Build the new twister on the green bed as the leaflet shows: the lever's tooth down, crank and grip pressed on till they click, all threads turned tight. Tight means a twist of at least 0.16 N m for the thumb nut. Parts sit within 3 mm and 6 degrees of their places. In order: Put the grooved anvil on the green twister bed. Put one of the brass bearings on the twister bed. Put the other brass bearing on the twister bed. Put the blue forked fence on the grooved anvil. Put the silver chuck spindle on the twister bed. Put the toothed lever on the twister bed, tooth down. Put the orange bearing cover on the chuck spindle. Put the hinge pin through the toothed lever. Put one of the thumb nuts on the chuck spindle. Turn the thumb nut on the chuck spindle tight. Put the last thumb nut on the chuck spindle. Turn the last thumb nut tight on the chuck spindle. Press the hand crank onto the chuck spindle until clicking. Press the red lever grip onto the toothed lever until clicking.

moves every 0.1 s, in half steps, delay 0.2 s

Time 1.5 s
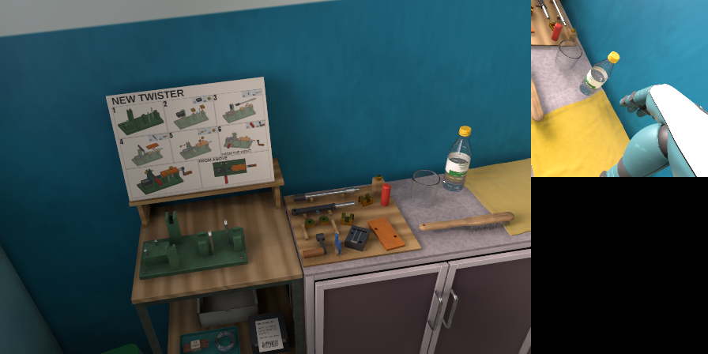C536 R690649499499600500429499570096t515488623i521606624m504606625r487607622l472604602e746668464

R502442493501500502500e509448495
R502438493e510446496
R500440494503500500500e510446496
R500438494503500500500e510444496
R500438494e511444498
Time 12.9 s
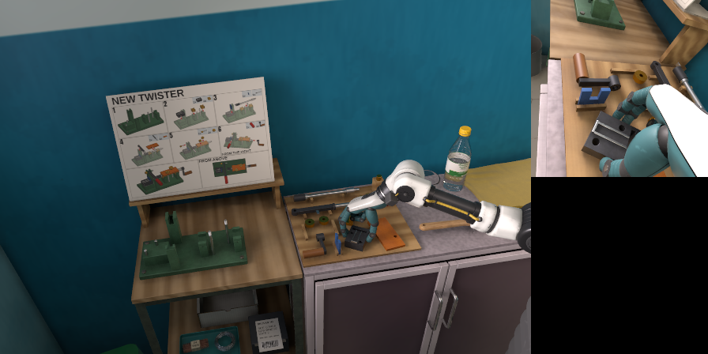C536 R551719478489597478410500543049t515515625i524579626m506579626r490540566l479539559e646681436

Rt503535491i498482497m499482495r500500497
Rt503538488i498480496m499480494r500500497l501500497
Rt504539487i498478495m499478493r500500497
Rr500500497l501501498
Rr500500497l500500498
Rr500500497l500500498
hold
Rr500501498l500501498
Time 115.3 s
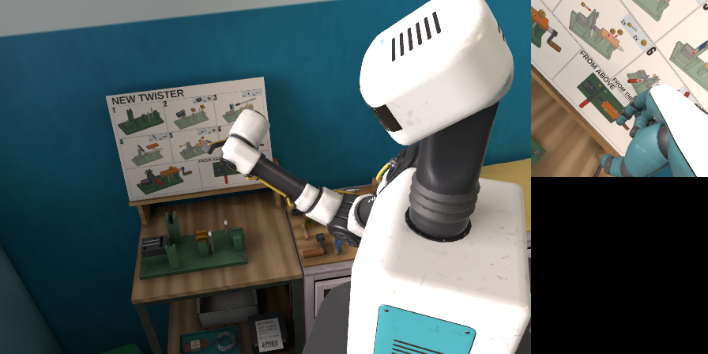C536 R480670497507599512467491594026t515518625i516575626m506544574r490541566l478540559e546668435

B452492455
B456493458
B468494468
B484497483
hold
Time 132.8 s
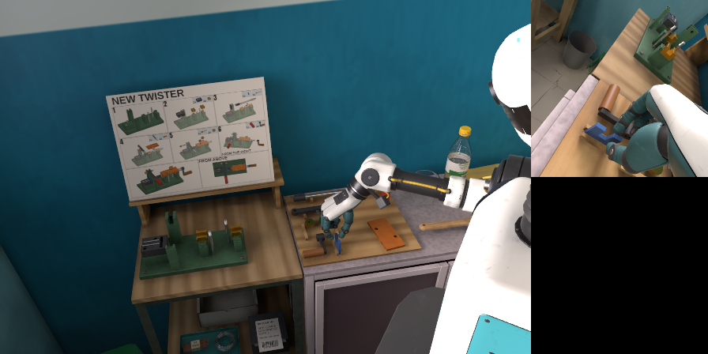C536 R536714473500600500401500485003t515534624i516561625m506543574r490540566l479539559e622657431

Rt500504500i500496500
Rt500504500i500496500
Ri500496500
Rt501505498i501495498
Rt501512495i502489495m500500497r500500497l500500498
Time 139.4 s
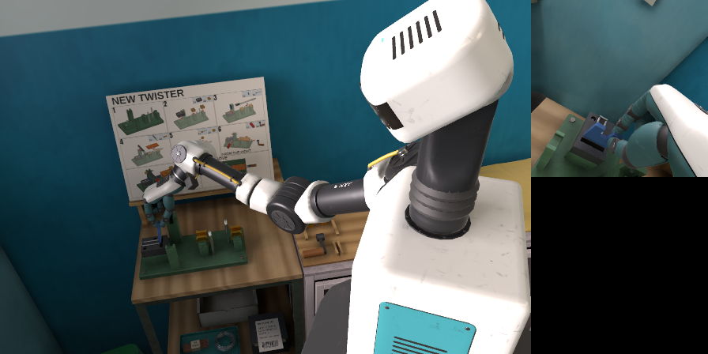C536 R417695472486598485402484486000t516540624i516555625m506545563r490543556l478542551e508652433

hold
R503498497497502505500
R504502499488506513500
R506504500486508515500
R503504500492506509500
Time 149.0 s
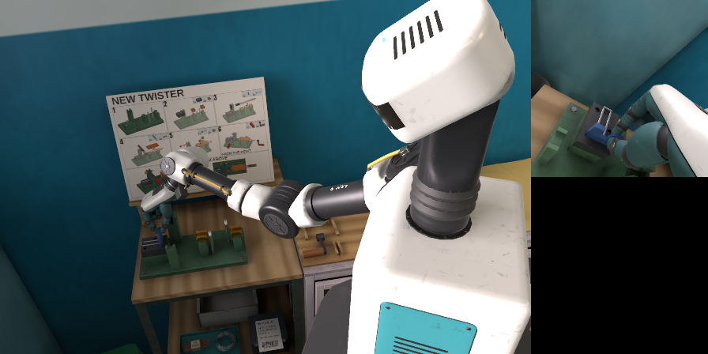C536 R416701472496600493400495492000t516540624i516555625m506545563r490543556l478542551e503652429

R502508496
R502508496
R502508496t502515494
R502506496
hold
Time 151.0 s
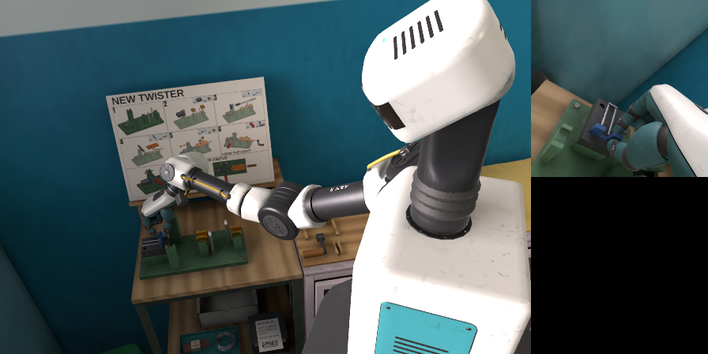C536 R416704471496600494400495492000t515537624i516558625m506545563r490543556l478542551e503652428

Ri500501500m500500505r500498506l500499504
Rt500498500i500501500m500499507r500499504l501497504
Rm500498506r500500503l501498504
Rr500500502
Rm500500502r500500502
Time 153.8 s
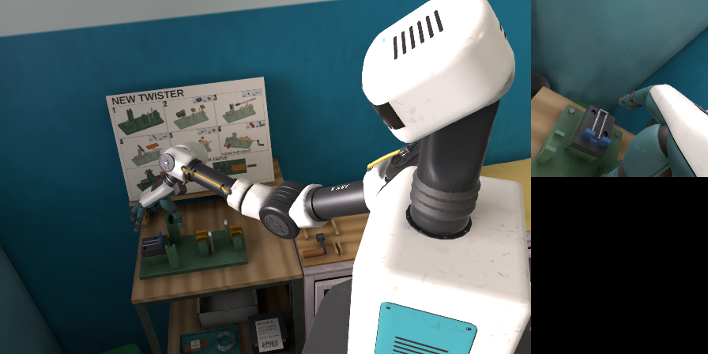C536 R416697472496600494400495492096t515488623i524606624m506606625r490540566l478539559e504652429

R503466497
R502458499t500515501i500487500m500488500
R500460497t500511500i500489500m500488500
R502472496t500513500i500488500m500488500
R502486496t500514500i500488500m500488500
Rt500511500i500488500m500488500
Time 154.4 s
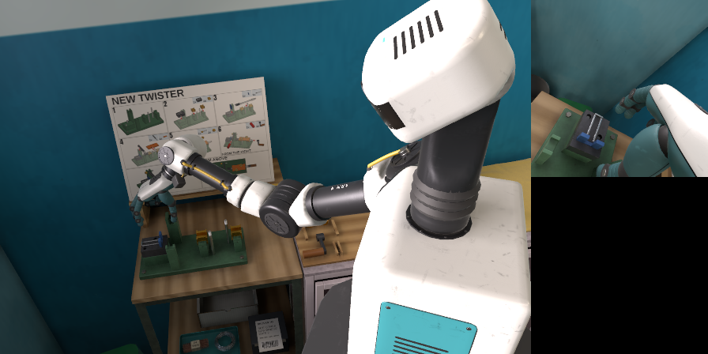C536 R416690472496600494400495492068t515507625i523589625m506591625r490540566l478539559e504651429

Rt500509500i500488500m500488500
Rt500507500i500490500m500488500
Rt500502499i500498499m500498499 B499501499
Rt500509498i500495499m500496499r500501498l501500498 B491505490
Rt500503499i500498500m500498500r500501500l501500500 B477512476
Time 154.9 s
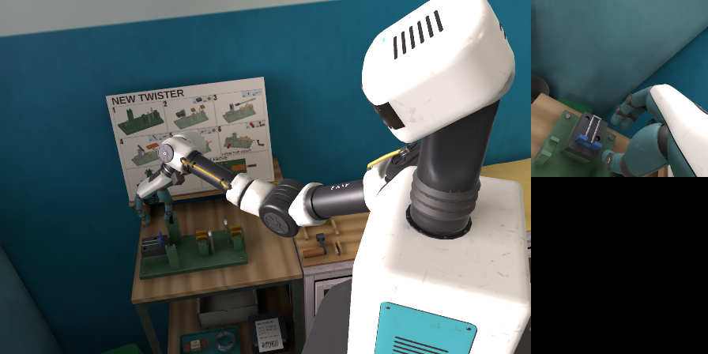C536 R416689472496600494400495492032t515524625i524570626m506571625r490540566l478539559e504651429

Rt500508498i500495499m500494499r500500498l501500499 B465520464
Rt500496501i500502501m500501501r500500501l500500501 B458525457
Rt500503500i500499500m500499500r500499500 B458525456
Rt500496502i500502501m500501501r500500501l500500501 B464520462
Rt500497501i500499500 B477513475
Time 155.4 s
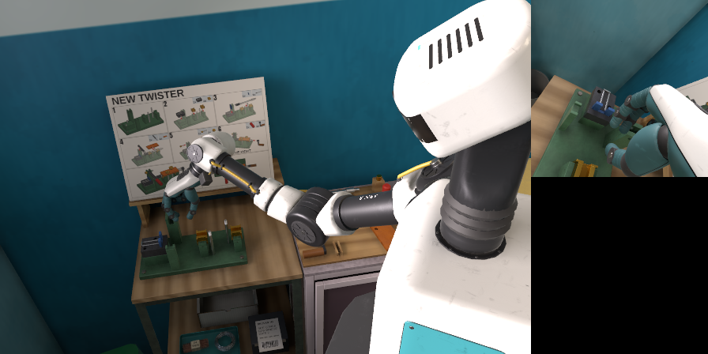C536 R439689472495600494400495501020t515531623i524566625m506567624r490540565l479539558e522653420

Ri500501500
hold
hold
hold
hold
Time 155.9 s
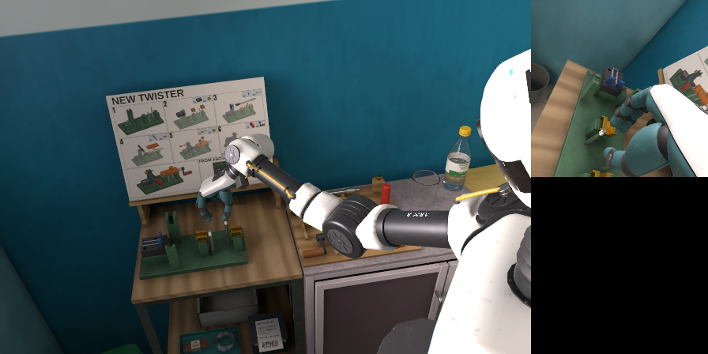C536 R456689469495600495401495509026t515526625i524567625m506568625r490540566l479539559e534650413

hold
hold
hold
hold
hold
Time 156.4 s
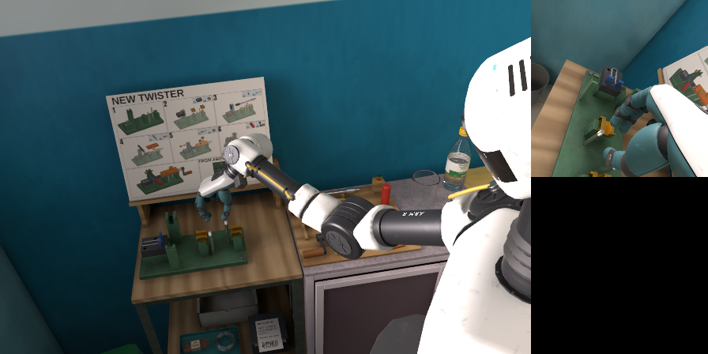C536 R456689469495600495401495509026t515526625i524568625m506568625r490540566l479539559e535652413

hold
R525496510502512499500
R552498526502524496500
R581500546502538493500i500499500
R597500556502546493500
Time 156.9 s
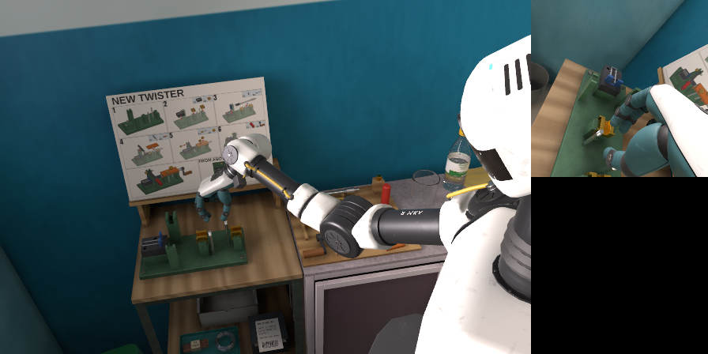C536 R458689472495600495401496514026t515526625i524568625m506568625r490540566l479539559e538654413

R608500562503552495500
R611500562507554496500
R612500561509556498500
R611502559509556498500
R610502561510554499500
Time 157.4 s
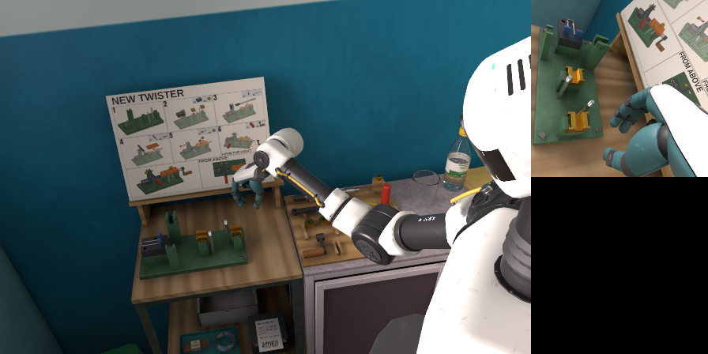C536 R483690486498600500415499552026t515526625i524567625m506568625r490540566l479539559e557663417

R609506564513554499500
R608512568513554502500
R605516570512554505500
R599522573512552508500
R593528572512548508500
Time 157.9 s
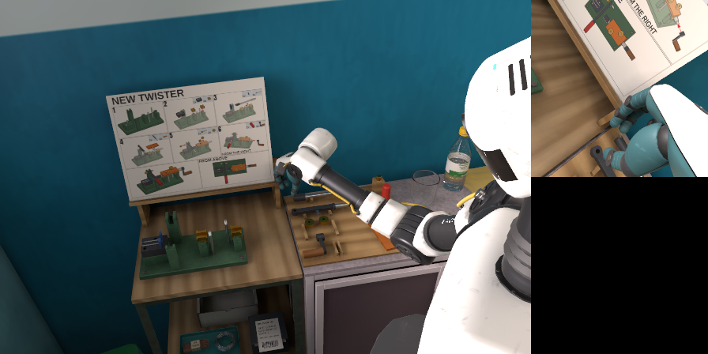C536 R507692501500600508443493582026t515526625i524567625m506568625r490540566l479539559e573664419

R586536571512544508500
R574540563512536508500
R548550546508524506500
R522552526505512503500
R504536507
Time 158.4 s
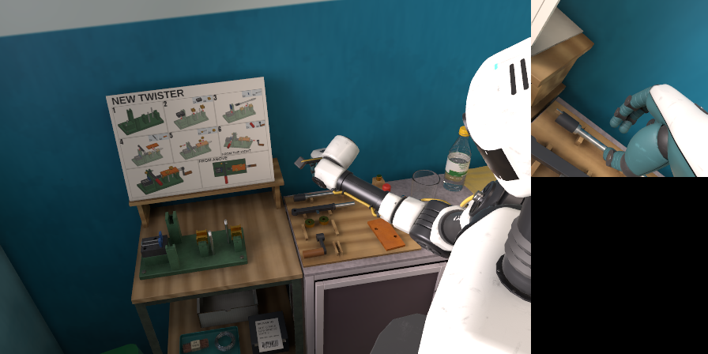C536 R530700520498598518480482596026t515526625i524567625m506568625r490540566l479539559e581663421

hold
hold
hold
hold
R500520503
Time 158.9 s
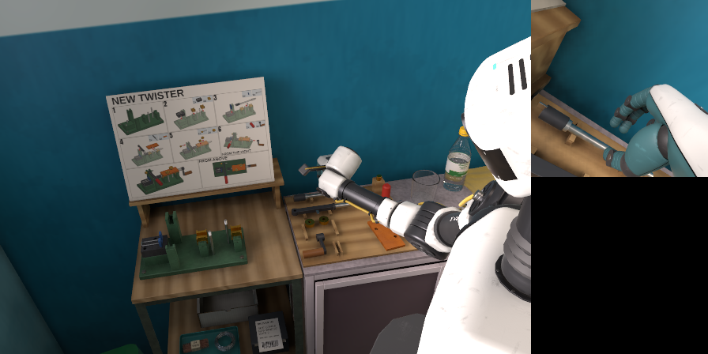C536 R532708524497598520485480597026t515526625i524567625m506568625r490540566l479539559e578663420

R498542507501502502500
R495554510
R497548508
R498528504500500500500
R502510499
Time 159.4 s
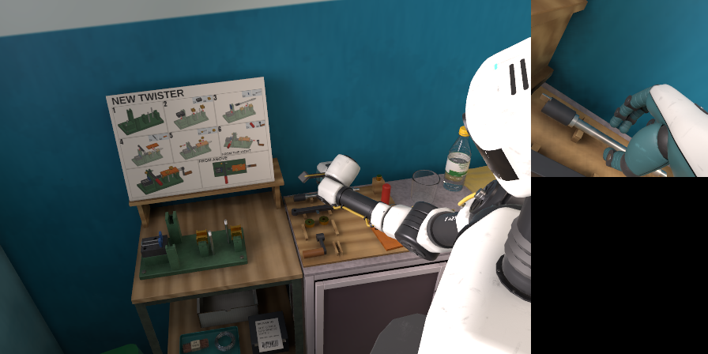C536 R532716526497598521486479597026t515526625i524567625m506568625r490540566l479539559e574663420

hold
hold
hold
Rt500506500i500496500m500495500
hold
Rt500506500i500496500m500495500
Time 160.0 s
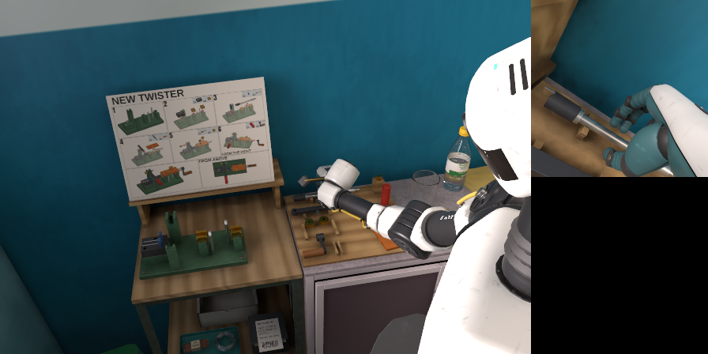C536 R532719526497598520486479597026t515526625i524567625m506568625r490540566l479539559e570662420

Rt500505500i500496500m500495500
Rt500505500i500496500m500495500
Rt500505500i500495500m500495500
Rt500500499i500495500m500494500
Rt500499499i500495500m500499499
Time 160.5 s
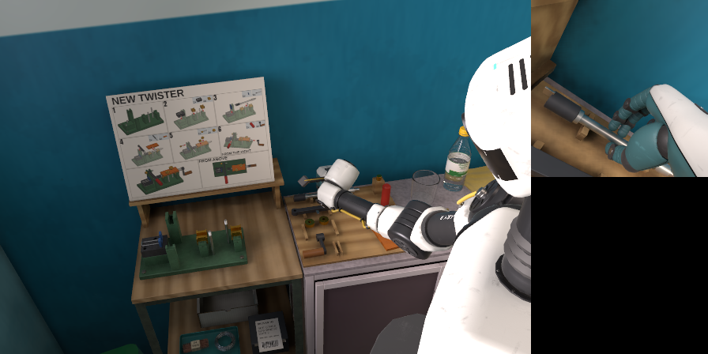C536 R532719526497598520486479597011t515534625i524561625m506560626r490540566l479539559e570662420

R500496497t500510497i499498499m500496498
Rt502523493i498494497m499492496r500500498l500500498
Rt503532487i498489495m499487494r500500497
Rt504532486i498486494m499485492l501500497
Ri498485494m499484492r500500497
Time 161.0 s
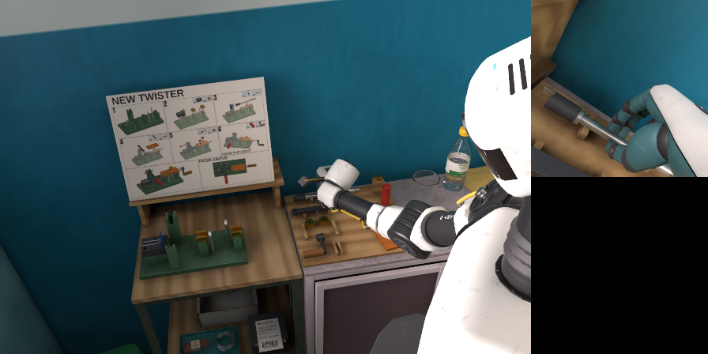C536 R532720526497598520486480597007t515536624i523558625m506558626r490540565l479539558e570662420

Rr500500497l501501498
Rl501500498
Ri496486494r500500497l500500498
hold
Rr500501497l500500498
hold
R500492497
R500490497r500501498l500501499
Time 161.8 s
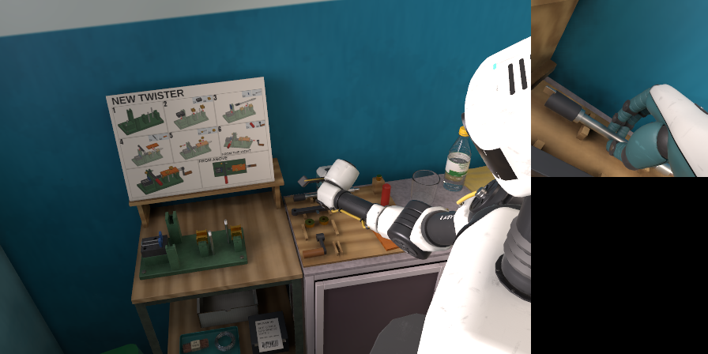C536 R532720526497598520486479597006t515537624i523557625m507557626r490541558l479540553e570662420

hold
hold
Rr499501499l500501499
hold
Rt503524490i498489496m498488494
Rt501508498i499496499m499496499r501500500
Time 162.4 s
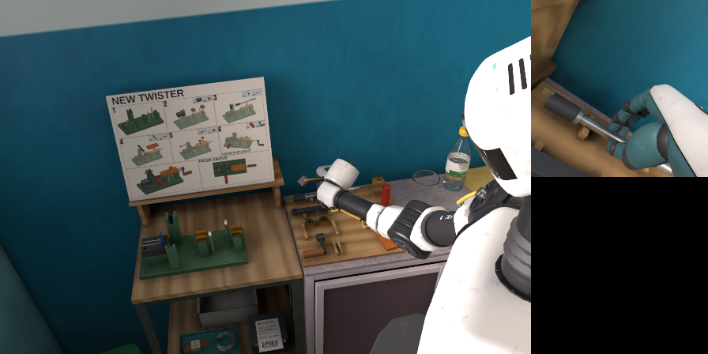C536 R532719526497598520486479597006t515537624i523557625m507557626r490542556l478541551e570662420

Rt500499500i500501500m500501500l500499501
Rt500497500i500503500m501503500
Rt500496499i500505499m501505499
Rt500491499i500510500m500510499r499499504l501499502
Rt500491499i500507500m499507500l501499505
Rt500495500r499499507
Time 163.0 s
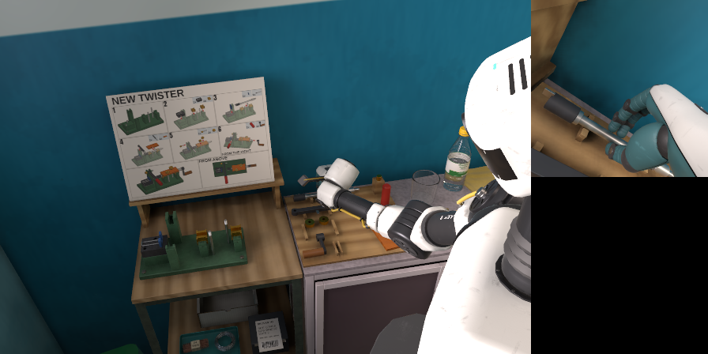C536 R532719527497598521486479597013t515533625i523560625m507561626r491542556l478540552e570662420

hold
Rt500501500r500500503l500500502
Rt500501500r500500502l500500502
Rr500500502
Ri501500500l500500502
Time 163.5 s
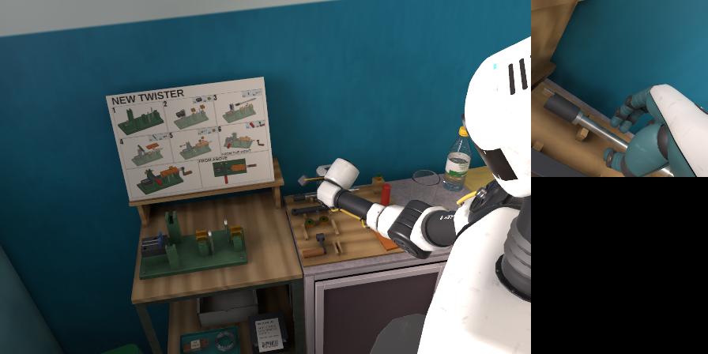C536 R532719526497598520486479597027t515526624i523567625m506568626r490541564l478539558e570662420

Rr500500501
hold
Rl501500500
R502498496
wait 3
R502480493
R502466490
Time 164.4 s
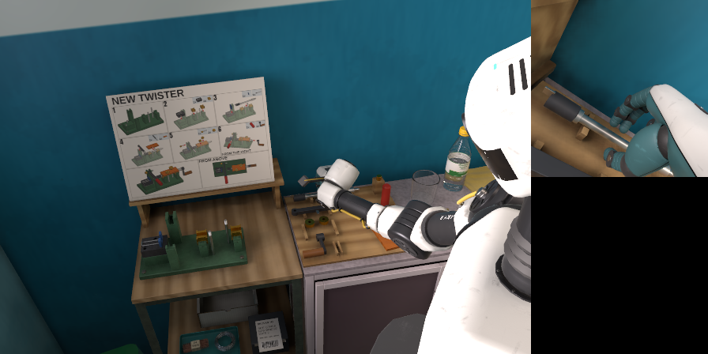C536 R532719526497598520486479597026t515526624i524567625m506568626r490541566l479539559e570662420

R504456489
R502460490
R501472492
hold
hold
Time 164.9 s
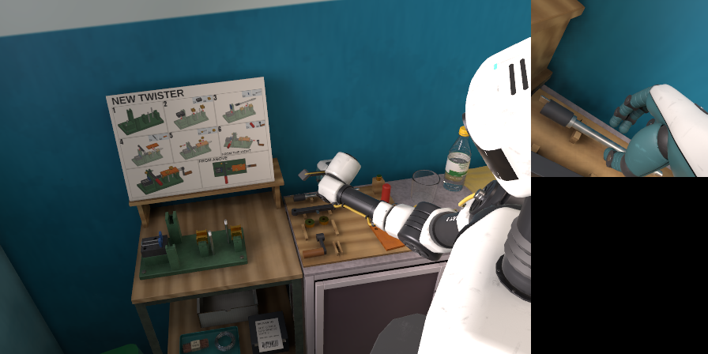C536 R532712525497598521486479597026t515526624i524567625m506568626r490541566l479539559e576663420

hold
hold
R498510501
R498524504
R498532504
R498528504
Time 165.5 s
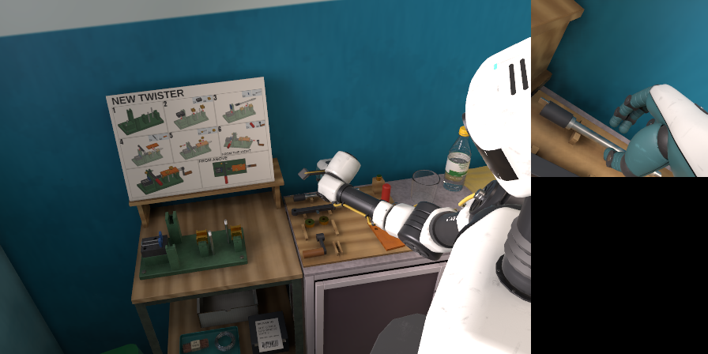C536 R532713525497598520486480597026t515526624i524567625m506568626r490541566l479539559e575663420

R498518501
hold
hold
hold
Rt500504500i500496500m500494499
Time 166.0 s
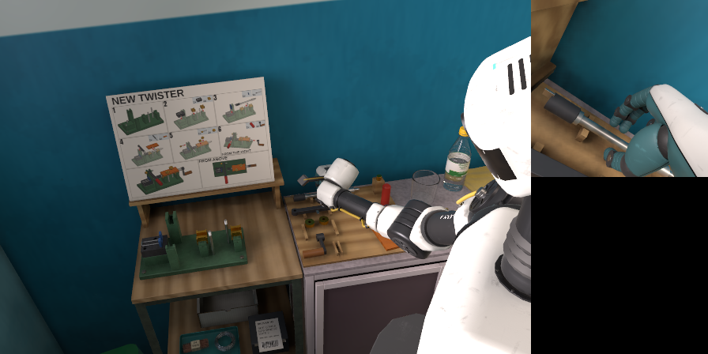C536 R532719526497598520486479597026t515526624i524567625m506568626r490541566l479539559e570662421

hold
Rt500504500i500496500m500495500
Rt500504500i500496500m500496500
Ri500496500m500496500
Rt500503500i500496500m500495500
Rt500504500i500495500m500496500
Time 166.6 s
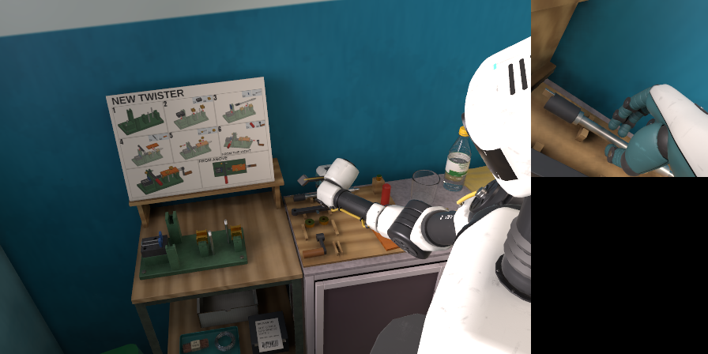C536 R532719526497598520486479597015t515531624i524562625m506560625r490541566l479539559e570662420

Rt500504500i500495500m500495500
Rt500499500i499495500m500501500
Rt500506498i499498499m500497498
Rt502518494i498493497m499492496r500500498l500500498
Rt503528488i497488494m499486493r500500497
Rt504530487i497486494m499485493l501500497
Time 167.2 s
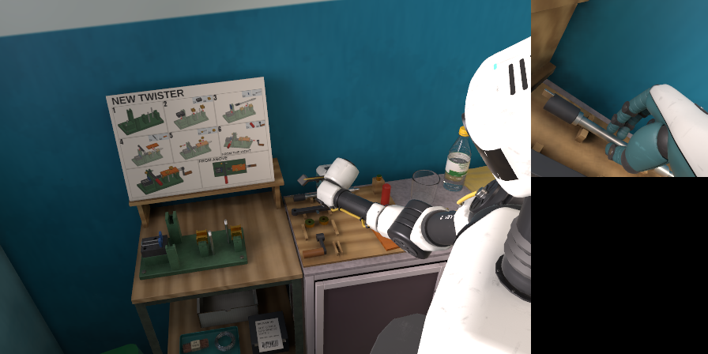C536 R532719527497598520486479597009t515533624i524557626m507557625r490541566l479539559e570662421

Ri497486494r500500497
Rr500500497l501501498
Rl500500498
Rm496486492r500500497l500500498
Rt502522491i499490496m497489494
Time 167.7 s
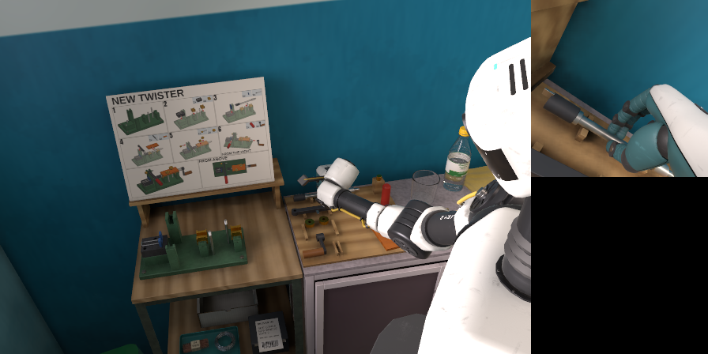C536 R532719526497598520486479597005t515536624i523556625m509556625r490541561l479540556e570662420

Rt501508498i500496499m500496499r500501500l500501500
Rt501499500i500501500m503501500r500500502l500500501
Rt500497500i499503500m501503500
Rt500496500i500505500m501505500
Rt500491500i500511500m500512500r500500502l500500502
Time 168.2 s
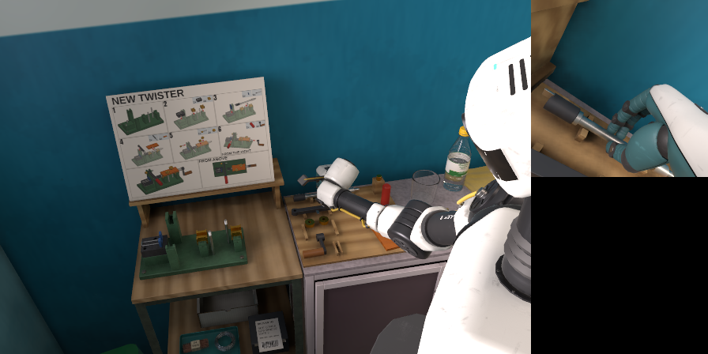C536 R532719526497598520486479597007t515534624i523557625m508557626r490541560l479540554e570662421

Rt500493500i500508500m499509500l500500503
Rt500496500i500505500m498505500r500501503
Rr500500502
Rr500500502l500500502
Rr500500502
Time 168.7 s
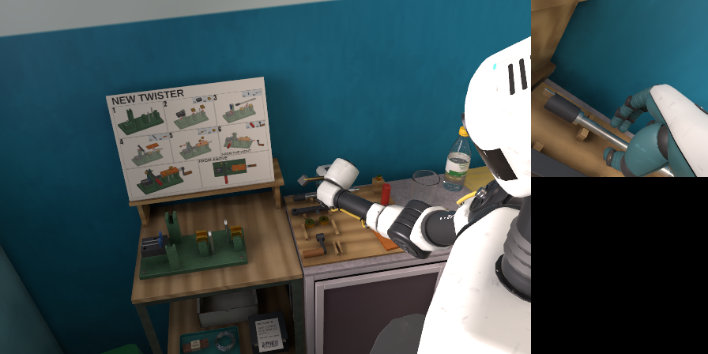C536 R532719526497598520486479597027t515526624i523567625m508568625r490541563l478540557e570662420

Rr500500502
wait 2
R502480493
R502466490
R504456489
R502460490
R501472492
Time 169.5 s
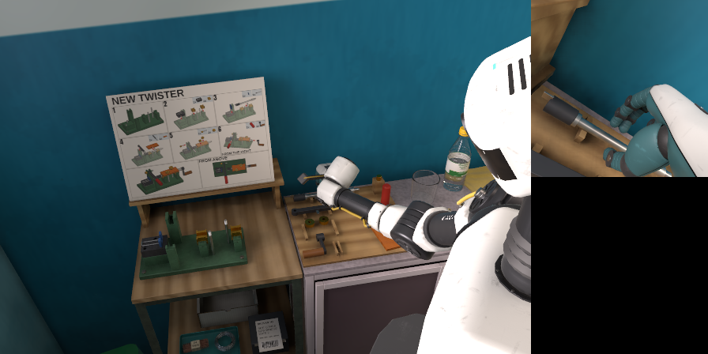C536 R532716526497598520486479597026t515526624i523567625m507568625r490541566l478540559e572663420

hold
hold
hold
hold
R500512500
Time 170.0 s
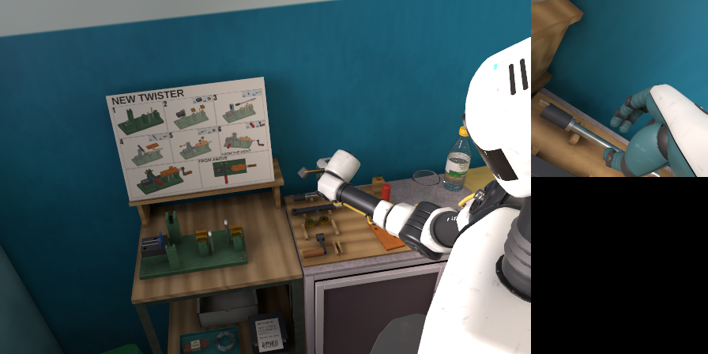C536 R532711525497598520486479597026t515526624i523567625m507568625r490541566l478540559e576663420

R500528503
R501538504
R498534504
R500520500
R500504497
hold
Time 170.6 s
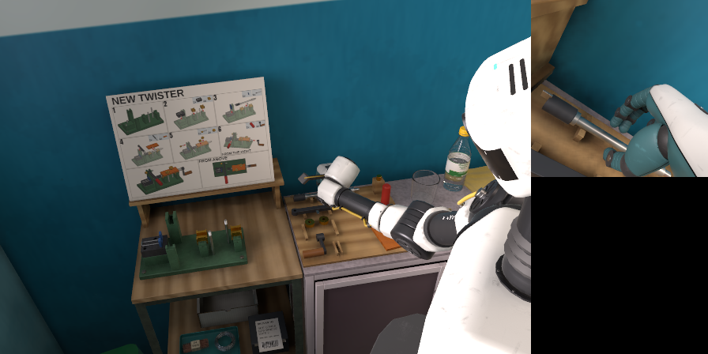C536 R532719526497598520486480597026t515526624i523567625m507568625r490541566l478540559e570662420

hold
R500496497
Rt500505500i501496500m500495500
hold
Rt500505500i500496500m500494500
Rt500504500i500495500m500494500
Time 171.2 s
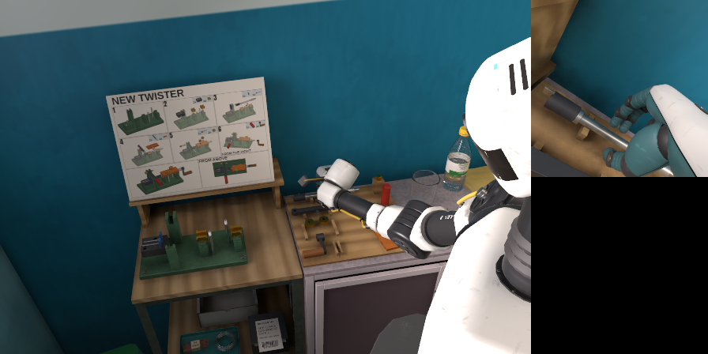C536 R532719526497598520486479597025t515527624i523566625m507567625r490541566l478540559e570662420

Rt500504500m500494500
Rt500504500i500495500m500494500
Rt500504500i500495500m500494500
Rt500499500i500495500m499499499
Rt500506498i499498499m499495498
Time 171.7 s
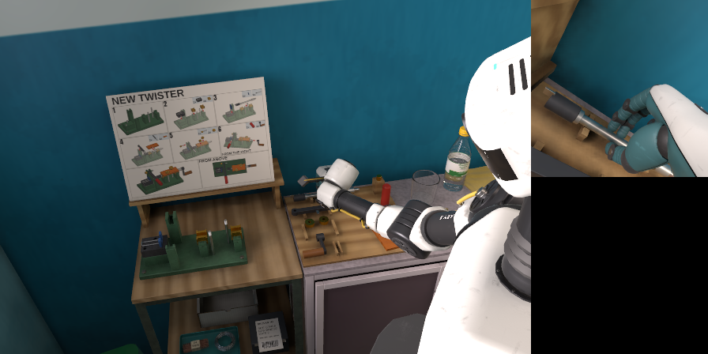C536 R532719526497598520486479597010t515533625i524559625m507558626r490541566l478540559e570662420

R502496496t501518494i498493497m499491495r500500498l501500498
Rt503529488i497489495m499486493r500500497
Rt504531486i497487494m499484492l501500497
Ri497486494r500500497
Ri498486494r500500497l501500498
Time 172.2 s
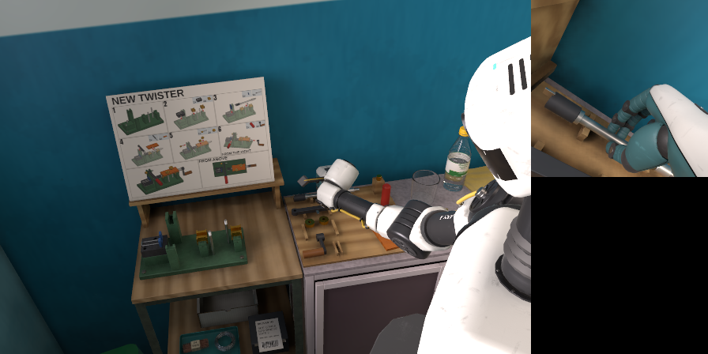C536 R532720526497598520486479597006t515535624i523557625m507556626r490541564l479540558e570662420

Rl500500498
Rr500500497l500500498
hold
Rm495484491r500500497l500501498
hold
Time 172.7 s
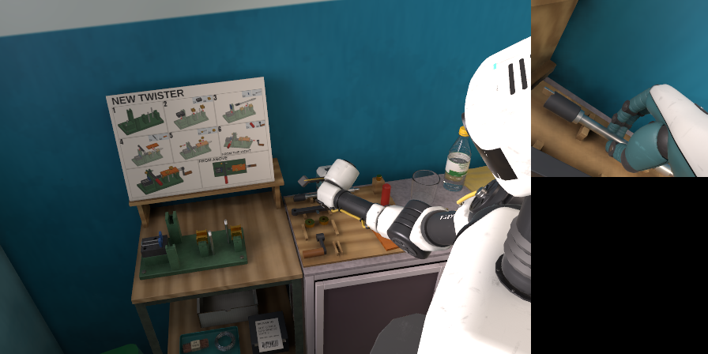C536 R532720527497598520486479597006t516535624i524556625m510556626r491540560l479540554e570662420

hold
R500492497r499501498l500501498
hold
hold
Rt501516494i499493497m498492496
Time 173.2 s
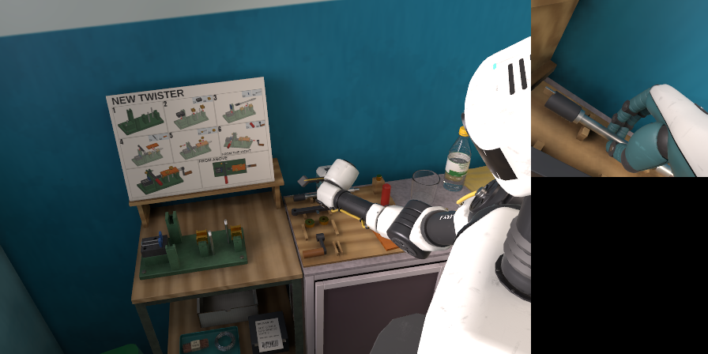C536 R532719527497598520486479597006t516535624i524556625m508556626r490541557l478541551e570662420

Rt501500500i500500501m500499500r501499501l500499501
Rt500498500i500502500m500502500
Rt500496500i500504500m501504500r500500501
R502494496t500492499i500510499m500512499r500500502l501500502
Rt500492500i500509500r500500504
